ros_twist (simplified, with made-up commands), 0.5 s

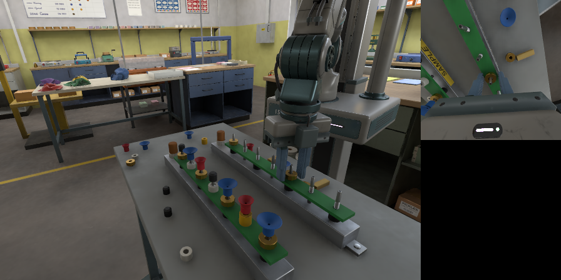R 504 196 69, 0 -1 -100, -87 49 0, 33. Base. Camera 887 412 326, -58 -72 -40, -77 64 -4

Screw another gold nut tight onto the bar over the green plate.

twist: {linear: {x: -0.001, y: 0.001, z: 0.000}, angular: {x: 0.00, y: 0.01, z: 2.22}}
gripper: {position: 0.033}
cmd_vel: {linear: {x: 0.000, y: 0.000}, angular: {z: 0.000}}
